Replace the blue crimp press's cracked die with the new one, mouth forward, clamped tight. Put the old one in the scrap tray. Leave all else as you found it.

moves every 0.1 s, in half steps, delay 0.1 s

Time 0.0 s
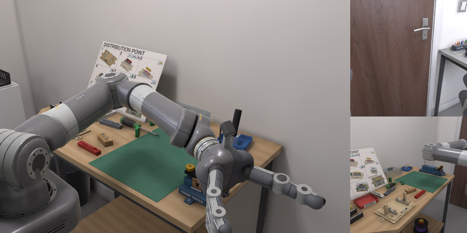C525 R537595361542510410409508458152t500408676i530590678m500590678r470590678e451594504

hold
Ri500503499r500503499
Ri500513494r500513494
Ri500520490r500520490
Ri500528482r500528482
Ri500522485r500522485
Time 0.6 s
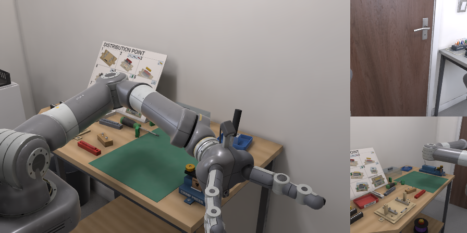C525 R537595361542510410409508458152t500408676i530605672m500590678r470605672e451594504

Ri500515489r500515489
Ri500508494r500508494
hold
Rt500501500m500499500
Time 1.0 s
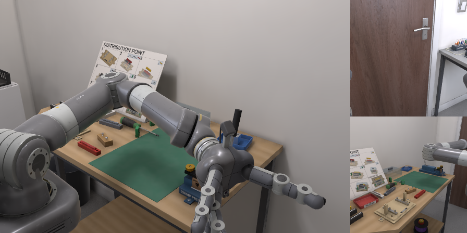C525 R537595361542510410409508458152t500407676i530624657m500590678r470624657e451594504

R498502517507500502500t500502501m500498501
R495506545518502506500t500513505i500499501m500480506r500499501
R493508573532504510500t500504500i500501499m500497500r500501499
R492510594541504515500t500510499m500492498
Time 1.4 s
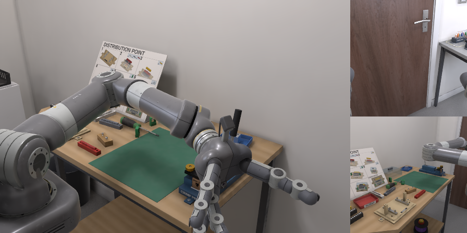C525 R536596368541520411409509460145t500413678i530623658m500581681r470623658e448594506

R489510607548506518500m500498496
R488508615551506518500t500507498m500494498
R489508620554506518500t500507499m500490499
R491506621555506520500t500508499m500489500e468392477
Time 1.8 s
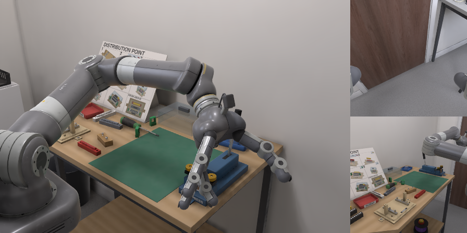C525 R533599392533555423406510467131t500421676i530623659m500576678r470623659e437582508

R489504620555506520500t500508500m500488500
R489502620556506521500t500507500m500488500
R489500620556506521500t500507500m500488500
R489500620556506518500t500507500m500488500
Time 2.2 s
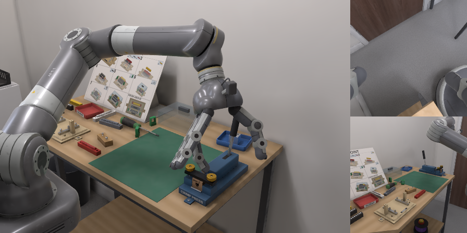C525 R530601420520585450404507475109t500429676i530623659m500561678r470623659e431561502

R491498618556504518500t500508500m500488500
R492496613552504519500t500509500m500490500
R492496594545504517500t500509500m500495500
R494496575537504514500t500510500m500496500
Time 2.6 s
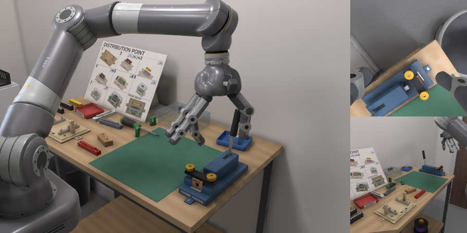C525 R527601446505599485402502481087t500437676i530623659m500548678r470623659e431544491

R495496548525502508500t500510500m500498500
R499498521513500503500t500510500
Rt500502499m500493499
Rt500512499i500499501m500477496r500499501
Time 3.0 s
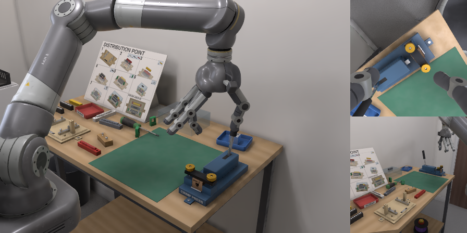C525 R526600455500600499402500482075t500448676i530623659m500546678r470623659e432538486

Rt500503500i500502498m500501500r500502498
R494496505506492501500t500503500
R481484518514478504500
R467472529522466508500i500503497r500503497
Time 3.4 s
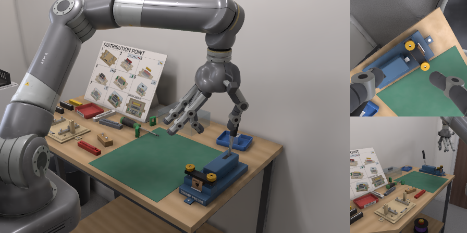C525 R525599456499600503403500477067t500452676i530622659m500542678r470622659e432537485

R458462540529456510500
R456464541529454513500
R467470532523462512500
R479480522515476509500i500504496r500504496
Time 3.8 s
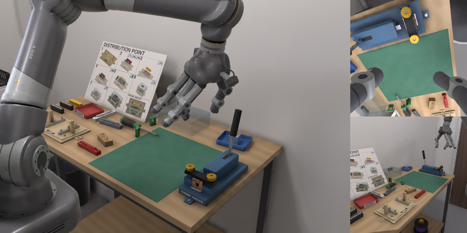C525 R516592464487597520415500448070t500452676i530622659m500545678r470622659e428523470

R490490510507490505500
hold
hold
hold
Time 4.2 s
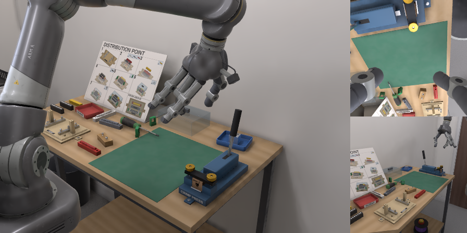C525 R514590466483596523419500441070t500452676i530622659m500545678r470622659e428520464

R506524492497506497500t500504500i500502498m500495500r500502498
R513552484492512494500t500513498i500499501m500480497r500499501
R519574479486518493500t500505500i500503497m500495500r500503497
R524586475484520490500t500505500m500496500
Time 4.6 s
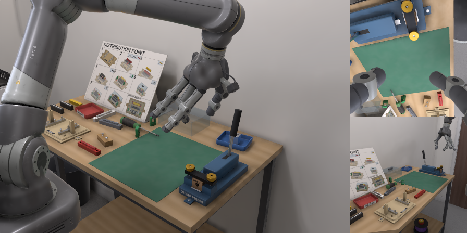C525 R516598464487597521416500446054t500458675i530621661m500536677r470621661e428522468

R524592473481522490500t500504501m500501502
R524594473482524491500i500503497m500496501r500503497
R524594473482524491500t500505500
R524592473481522492500t500505500m500495500
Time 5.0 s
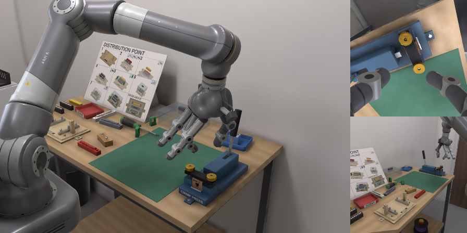C525 R522619458496599510408500462049t500462676i530621660m500534678r470621660e432536484

R518580480485516494500t500505500m500495500
R511566488491510495500t500505500
R504546492t500504499m500494498
R500528497t500515496i500501499m500477492r500501499
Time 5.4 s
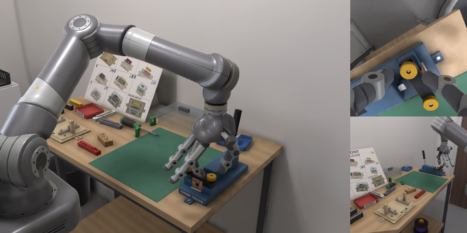C525 R525635454500600500404500472038t500468676i530621661m500529678r470621661e436550494

R500512500t500505499i500503497m500492498r500504497
Rt500512497i500501499m500483495r500501499
Rt500495502i500505496m500508503r500505496
Rt500494502m500510503
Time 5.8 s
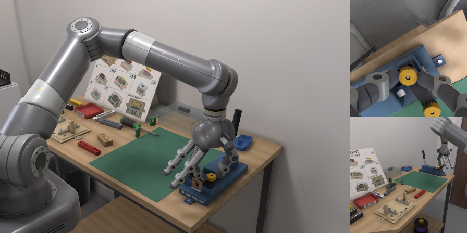C525 R525638454500600500404500472023t500475674i530619662m500521676r470622660e437553495

Rt500502500m500496500r500502498
R500502497t500520493i500500499m500468487r500497502
Rt500536484i500496504m500448470r500495504
Rt500500501i500503497m500498500r500503497
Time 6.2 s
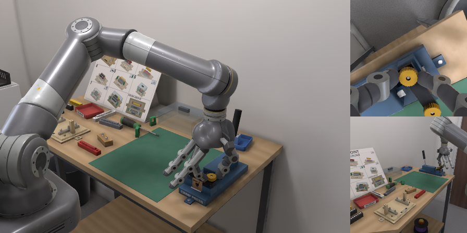C525 R525638454500600500404500472022t500476674i530620661m500520677r470620662e437553495

R502498499498498501500t500514495i500503497m500476490r500504496
Rt500528487i500499501m500457475r500502498
R500500500500494500500t500537480i500492506m500447464r500497502
R500500500502466499500t500536481r500495504
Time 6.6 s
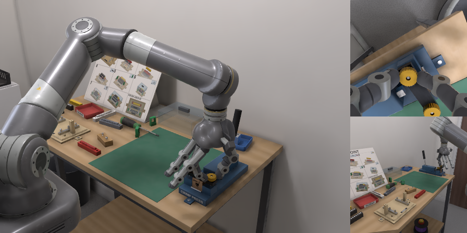C525 R525638454500600500404499471020t500477675i530621661m500520677r470615665e437553495

R500500497502438499500t500536481i500492506m500447464r500496503
R502498496500428500500i500492505r500498501
R502498499500426500500i500492505m500447465r500498501
R500498500499424498500i500492505
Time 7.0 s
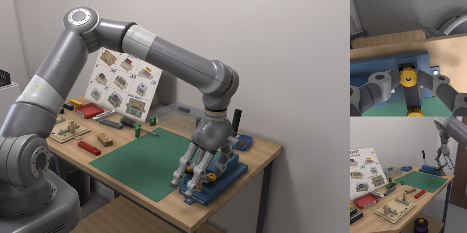C525 R525638454499600500427500432019t500477674i530610668m500520676r470609669e437545490

R500498500499424498500i500492505r500495503
R500498500502426499500i500492505r500494503
R500498500502432499500t500527487i500495502m500458476r500496502
R500498500500456500500t500510497i500502499m500484495r500502499
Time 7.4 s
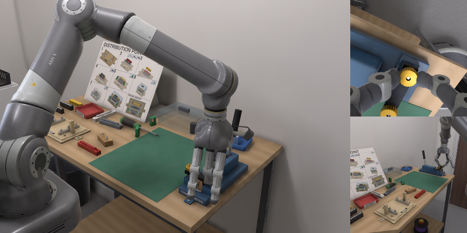C525 R525638454500600500469500405019t500477674i530602673m500520676r470605672e437535481

Rt500499500i500506497m500500501r500505497
R500500500500498500500t500498500m500502500
R500500500502504499500t500497499m500502499
R500496500502530499500m500502499
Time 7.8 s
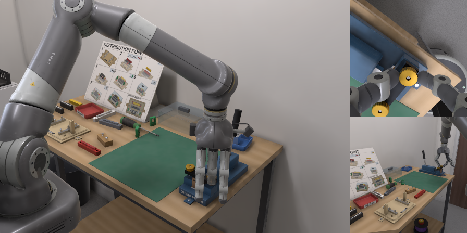C525 R525638454500600500489500401024t500475675i530606671m500522677r470608670e437532478

R500492500500560500500t500499500
R500494500500578500500
R500496500500586500500t500501500m500499500
R500498500501594502500t500500501i500505496m500501500r500505497
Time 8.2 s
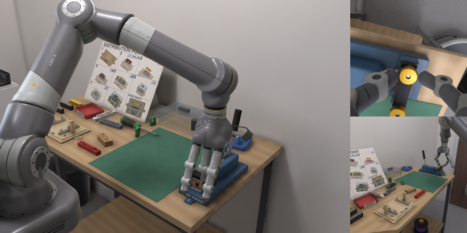C525 R525636453500600500444500417027t500473674i530606671m500524677r470608670e436537484

R500500500501600502500t500499501i500510493m500502501r500510493
R500502500500600500500t500498501i500514489m500503501r500512491
R500502500500600500500t500498501i500513490m500503501r500511491
R500500500500600500500t500498501i500509492
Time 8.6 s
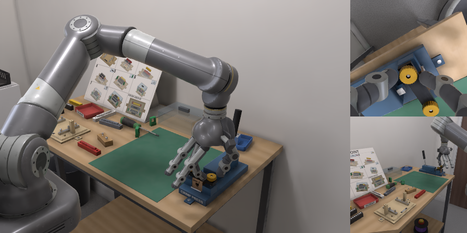C525 R525636454500600500405500470029t500473675i530614665m500525677r470616664e437551495

R502500499500600500500i500506495r500505496
R500502500500602500500
R500502500501594502500t500503500m500497500
R502502499501556502500t500509497i500498502m500487496r500499501
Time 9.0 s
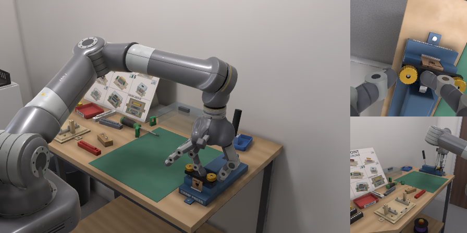C525 R525636454501600500417501555032t500471676i530624657m500527678r470625657e439567502

Rt500503500i500501500m500498500r500500499
R499500498t500511497i500498502m500484495r500499501
Rt500520492i500493506m500469486r500495504
Ri500490508r500492506
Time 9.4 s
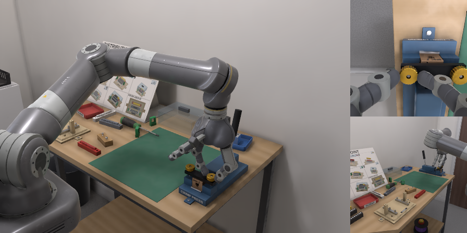C525 R525637454500600500426500568022t500476675i530623659m500521677r470622660e440572504

Rt500517494i500491507m500474489r500491507
Rt500511496i500494504m500481493r500492506
Rt500501500m500490497r500492505
R502510499500492500500t500499501i500501499m500493498r500493504
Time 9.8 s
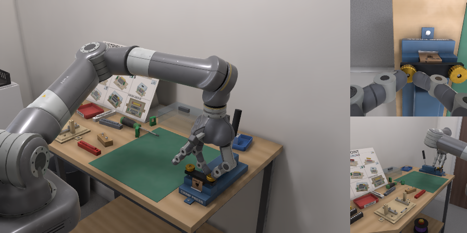C525 R525635454500600500426500567006t500486671i530608670m500515675r470613667e440571504

R502510499500452500500t500497502m500496499r500500499
R500510500500408500500t500494504i500513490m500502502r500511492
R501510502500390500500t500492504i500520484m500506503r500514490
R501510502498388501500t500490504m500507503r500511492
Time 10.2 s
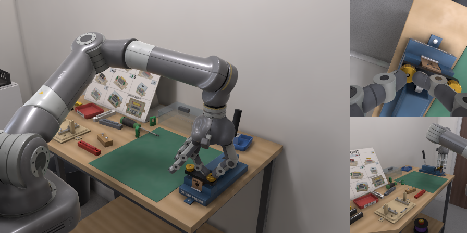C525 R525635454500600500404500527007t500485672i530608670m500515675r470614665e438564501

R501510502498386501500t500488505m500508504r500508494
R501512502500386500500t500486505m500506503
R501512502500388500500t500485506i500508493m500502501
R501512504500388500500t500483506i500505496m500499499
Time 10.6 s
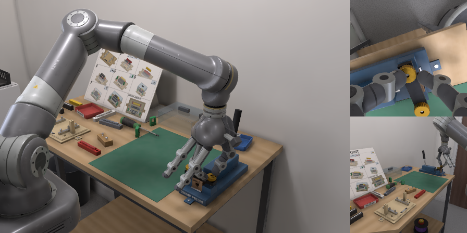C525 R525635453500600500417500444015t500485672i530620661m500523679r470625657e436547492

R502512506500388500500t500482507i500505496
R501512507498388501500t500480507
R501512507498386501500t500479507
R499514508500386503500t500478507
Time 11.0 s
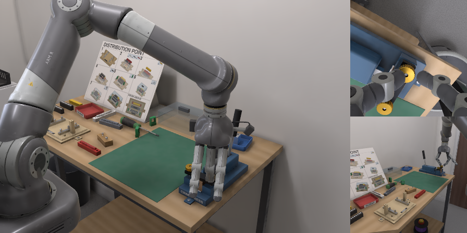C525 R525635453501600500488500401016t500483673i530624658m500522678r470625657e436532478

R498516510500388503500t500478506e510464446
R496516511500388500500t500477506e508470450
R493516511500386500500t500476506e508472450
R492516509498386501500t500475506
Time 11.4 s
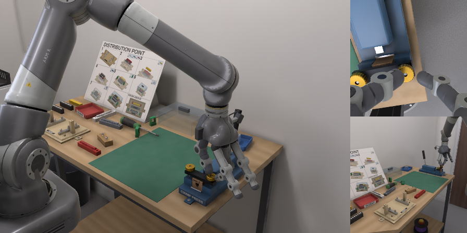C525 R526635453501600500559500419017t500482674i530623658m500522678r470625657e438522464

R500510503499388498500t500490502
R497502500500390500500t500505499m500498500
R499502498499388498500t500510499
R500502503499388498500t500513497m500497500
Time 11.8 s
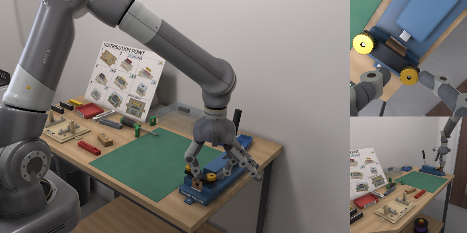C525 R525637454500600500600501493038t500462679i530623658m500524678r470625657e440518453

R500500500500392500500t500510498
R502498499500394500500t500507498m500497500e505494475
R500498500500396500500m500497499
R498500501500396500500m500497499
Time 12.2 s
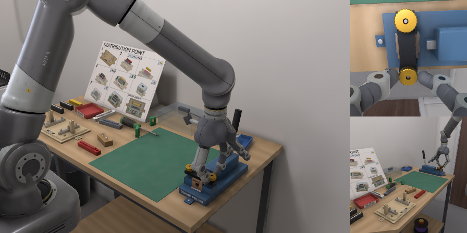C525 R525637454500600500563500577025t500474677i530623658m500522679r470625657e442515446

R502500499500396500500
R502500499500396500500t500503499
R500500500500396500500
R500500500500398500500
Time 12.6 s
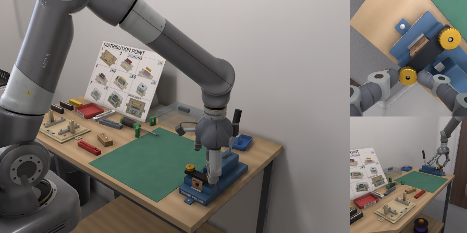C525 R525637454500600500497500600024t500474677i530623658m500522678r470625657e443514440

R500500500500400500500t500504498
R500500500500400500500
R500500500500416500500t500498498m500504499
R500500500500456500500t500496499m500505499
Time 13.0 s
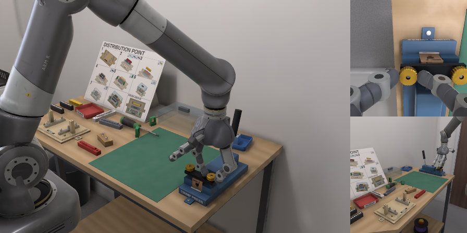C525 R525637454500600500422500562024t500475676i530623658m500522678r470625657e444513436

R498500501500504500500m500505499e499500508
R498500501500556500500t500496500e497502518
R500502500500590500500m500502501
R502500499500600500500t500499501
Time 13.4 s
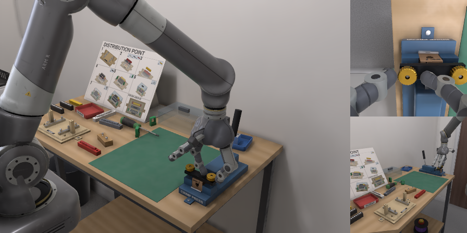C525 R525637454500600500434500575033t500471675i530623658m500527677r470625657e444513437

R500500500500600500500
R500500500500600500500
R500500500500600500500
R500500500500602500500
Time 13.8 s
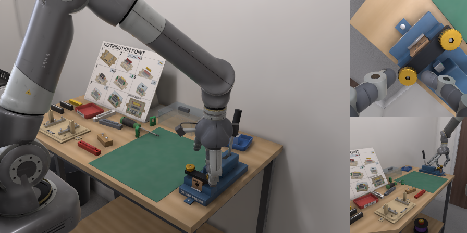C525 R525637454500600500496500600035t500470676i530623658m500528678r470625657e443514441

R500500500500604500500e494506528
R500500500500606500500
R498500501500606500500
R499500498500606500500
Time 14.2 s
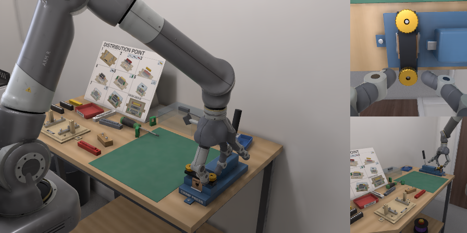C525 R525637454500600500577500564035t500470676i530623658m500528678r470625657e442515446

R500500500500608500500e492510535
R500500500500608500500
R498500501500610500500
R500500500500610500500e491520546
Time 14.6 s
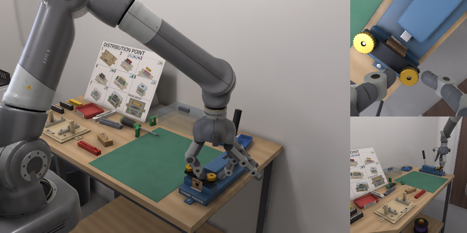C525 R525637454500600500599500485035t500470676i530623658m500528678r470625657e440517453

R500502500500610500500
R500502500500610500500
R500500500500610500500
R500500500500608500500e491538564
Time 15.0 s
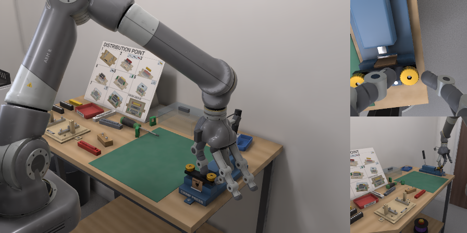C525 R525637454500600500553500415035t500470676i530623658m500528678r470625657e438522464

R500500500500608500500
R500500500500610500500
R500502500500610500500
R500502500498610501500
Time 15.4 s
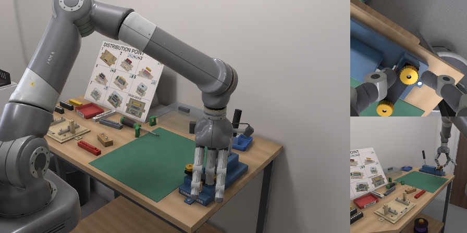C525 R525637454500600500470500405035t500470676i530623658m500528678r470625657e436532478

R500500500498610501500
R502500499500610500500
R500502500500610500500
R500502500500608500500
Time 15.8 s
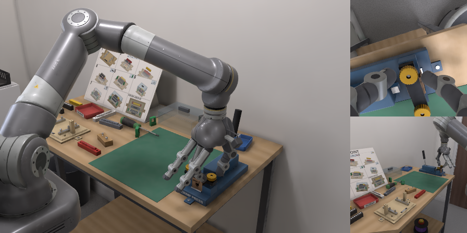C525 R525637454500600500408500461035t500470676i530623658m500528678r470625657e436546492

R500502500500608500500
R499500498500610500500
R500500497501610502500
R502502499501584502500t500505500m500494500
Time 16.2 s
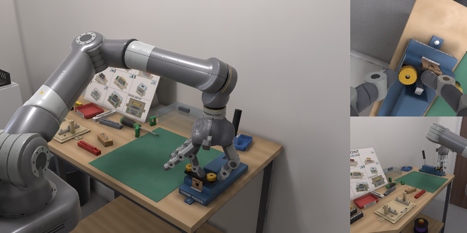C525 R525637454500600500410501544035t500470676i530623658m500528678r470625657e438564501

R502502499500540500500
Rt500505500
Rt500504499i500501499m500495498r500499501
Rt500506498i500498502m500491497r500496503
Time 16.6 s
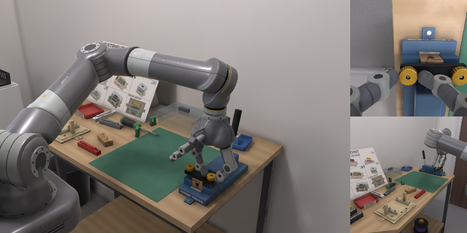C525 R525637454500600500426500568025t500474676i530623658m500523678r470625657e440572504

Rt500502500i500502498m500499500r500500499
Rt500501500i500502498r500501499
R500498500500474500500t500504499i500501499m500495499r500501499
R500500500500428500500t500507498i500497502m500490497r500495504
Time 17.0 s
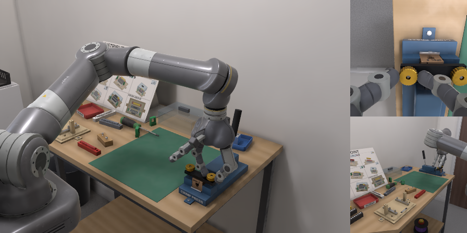C525 R525637454500600500424500565024t500475676i530622659m500522678r470624657e440571504

R499500498500398500500t500508497i500493505m500488495r500493506
R499498498500390500500i500492506m500490496r500492506
R500498500500390500500t500507498i500494504m500491497r500492506
R500498500500390500500i500498502m500490497r500492506
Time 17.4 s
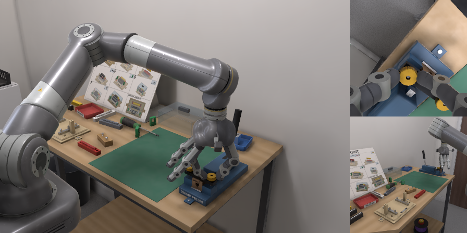C525 R525637454500600500400500505022t500476676i530612668m500521678r470618662e438557498

R500498500500390500500t500508498m500489497r500492505
R500498500500390500500i500502499m500488496r500492505
R500498500500390500500r500492505
R500498500502390499500t500507498m500490497r500492505
